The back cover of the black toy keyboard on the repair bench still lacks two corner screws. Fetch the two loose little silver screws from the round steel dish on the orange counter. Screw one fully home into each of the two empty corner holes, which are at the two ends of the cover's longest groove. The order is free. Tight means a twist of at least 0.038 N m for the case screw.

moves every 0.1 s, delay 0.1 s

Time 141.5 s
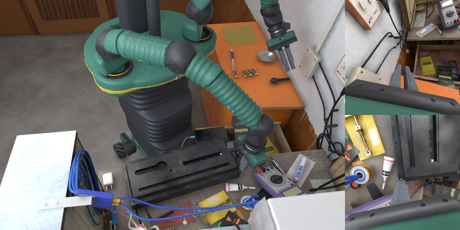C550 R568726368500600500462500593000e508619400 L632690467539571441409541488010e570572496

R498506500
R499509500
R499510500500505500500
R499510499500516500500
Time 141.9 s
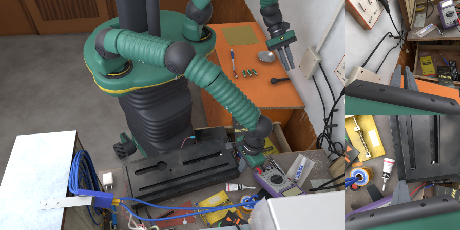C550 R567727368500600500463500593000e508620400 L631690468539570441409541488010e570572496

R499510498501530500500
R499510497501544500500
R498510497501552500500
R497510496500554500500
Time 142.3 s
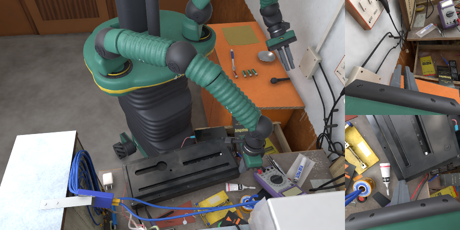C550 R568727367500600500511500599000e510621402 L631690468539571441409541488010e570572496

R497510497500555500500
R496510497500555500500
R495510498500555500500
R495510498500555500500
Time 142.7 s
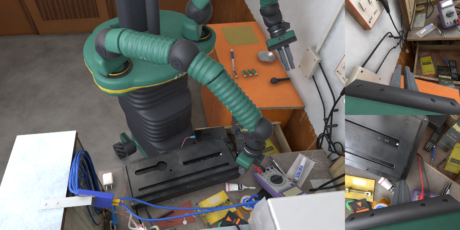C550 R567727365500600500571500570000e511621404 L631690468539571441409541488010e570572496

R496508499500544500500
R497504500500523500500
R498500500
R498496500
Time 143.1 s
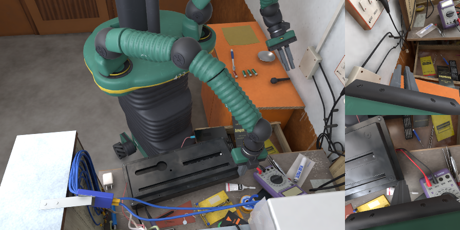C550 R566727365500600500598500518000e512620407 L631690467539571441409541488010e570572496

R499495500500489500500
R500495501500470500500
R501497502500457499500
R502498503500452499500
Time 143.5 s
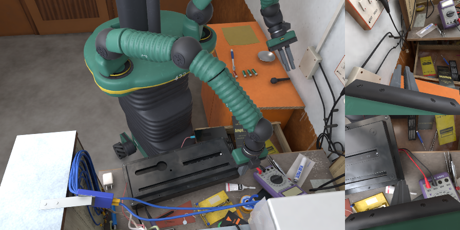C550 R566726365500600500593500537000e512619406 L632690467539571441409541488010e570572496

R501498503499451500500
R501498504499451500500
R501498504500452500500
R500499504500452500500
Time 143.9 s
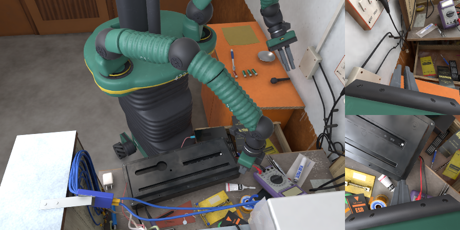C550 R567725366500600500547500588000e510618404 L632690467539571441409541488010e570572496

R500499505500451500500
R502498506500451500500
R502498505500462500500
R500499502500481500500
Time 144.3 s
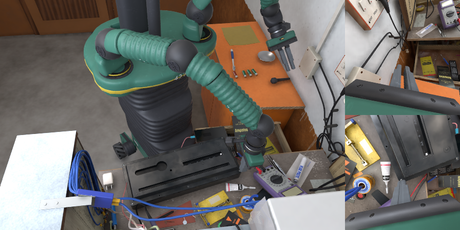C550 R568725368500600500478500597000e508619401 L632690467539571441409541488010e570572496

hold
hold
hold
R497500500
R494502499
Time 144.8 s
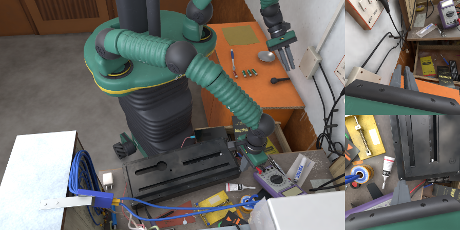C550 R569726368500600500462500592000e508619401 L632690467539571441409541488010e570572496

R495504498
R497505499
R498507500
R498510500500501500500
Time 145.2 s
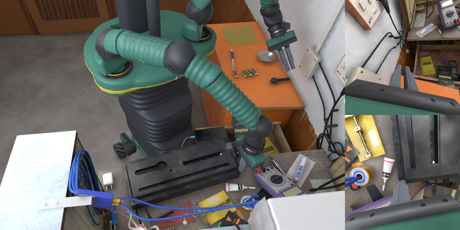C550 R568727368500600500462500592000e508619400 L631690467539571441409541488010e570572496

R498510499500509500500
R499510499501518500500
R499510498501530500500
R498510497501539500500
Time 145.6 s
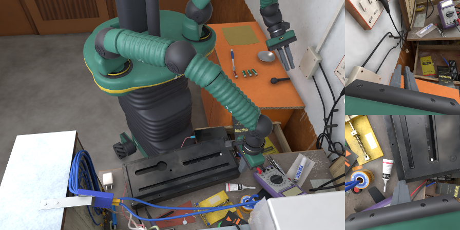C550 R568727367500600499474501596000e508620401 L631690468539571441409541488010e570572496

R498510497501544500500
R497510498500541500500
R497506499500527500500
R498502500
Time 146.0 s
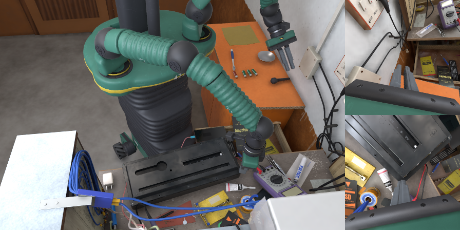C550 R568727366500600499535501594000e510620403 L631690468539571441409541488010e570572496

R498499500
R498495501500497500500
R499494502500478500500
R500495504500458499500
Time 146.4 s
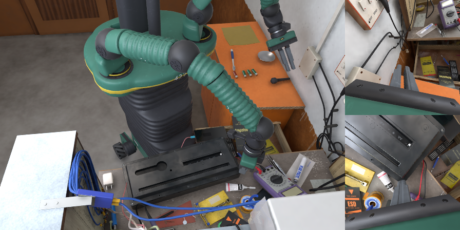C550 R568726366500600500534500594000e510619403 L632690467539571441409541488010e570572496

R501498505500447500500
R502498506500449500500
R501499505500468500500
R500498502500488500500
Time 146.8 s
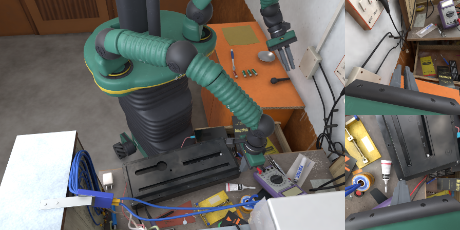C550 R568725368500600500472500596000e508619401 L632690467539571441409541488010e570572496

hold
hold
hold
R498493500500500499513
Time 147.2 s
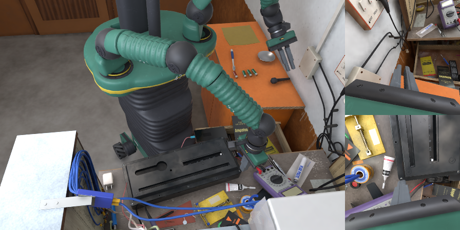C550 R569725368500600500462500592000e508619401 L632690467539571441409541488010e570572496

R498485501500501499500
R496473502501506498500
R492468503504512497500
R487473504507521495500e484472498
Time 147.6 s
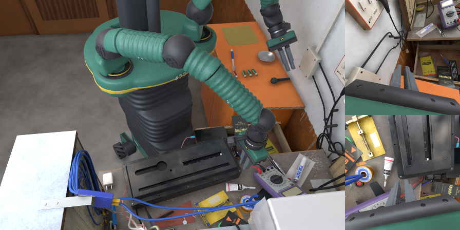C550 R568718369502600501467500594013e506614401 L632690467539571441409541488010e570572496

R483483505508528493500
R482489506509532492500
R482491506510532492500
R483491506510532492500
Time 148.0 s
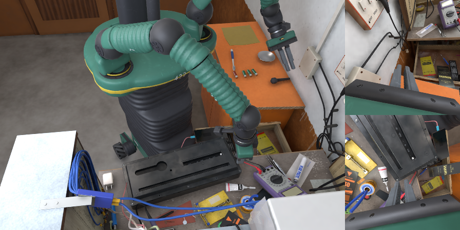C550 R561711371517598510512488599013e496599400 L632690467539571441409541488010e570572496

R483491506510532492500
R483491505510532491500
R482491504510531491500
R482491504510531492500
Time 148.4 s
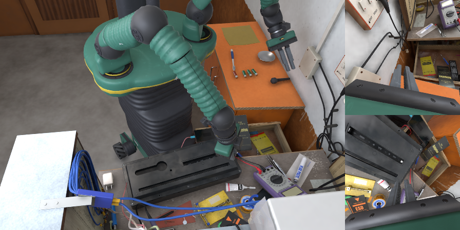C550 R555708373532594511548474584013e487592399 L632690467539571441409541488010e570572496

R483491504509532492500
R483491504509532492500
R482491503509531491500
R483491502509529492500
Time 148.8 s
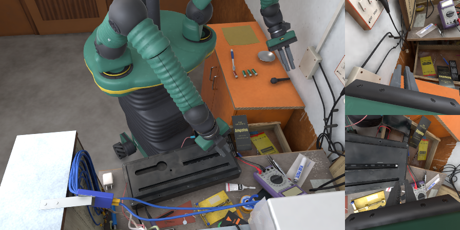C550 R549705375547588504576457549013e475585398 L632690467539571441409541488010e570572496

R484492502508527493500
R487494502507522494500
R489495502505517495500
R493496501504511496500
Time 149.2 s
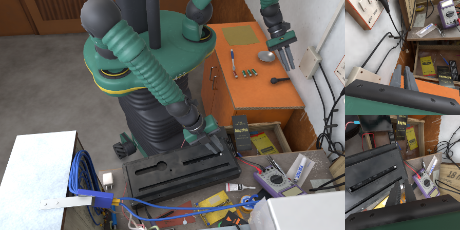C550 R543703376555583494583446515013e460584393 L631690467539571441409541488010e570572496

R495497501502507497500
R497498501501503499500
hold
hold
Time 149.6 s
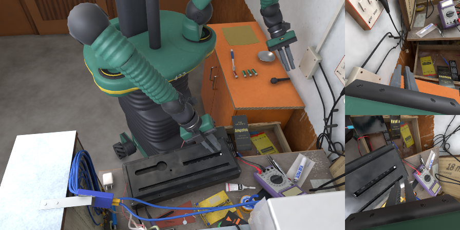C550 R541702376556582491583444505013e453585390 L631690467539571441409541488010e570572496

hold
hold
R499499500
R499500500
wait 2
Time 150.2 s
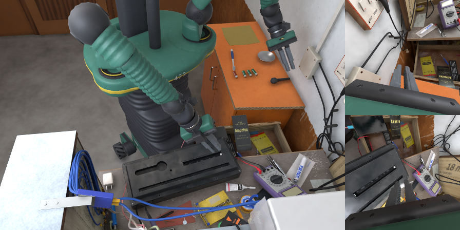C550 R541702376556582492583444506013e453586390 L632690467539571441409541488010e570572496

hold
hold
hold
hold
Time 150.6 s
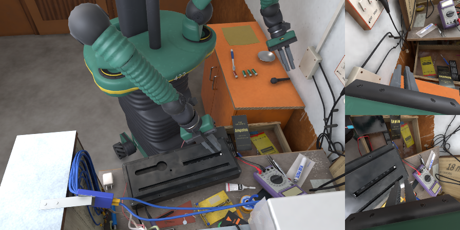C550 R541702376556582492583444506013e453586390 L632690467539571441409541488010e570572496

hold
hold
hold
hold
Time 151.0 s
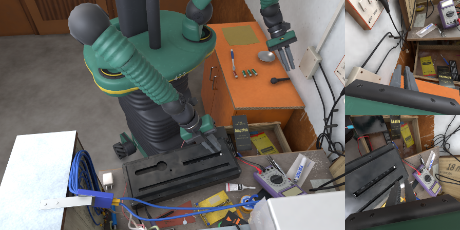C550 R541702376556582492583444506013e453586390 L632690467539571441409541488010e570572496

done
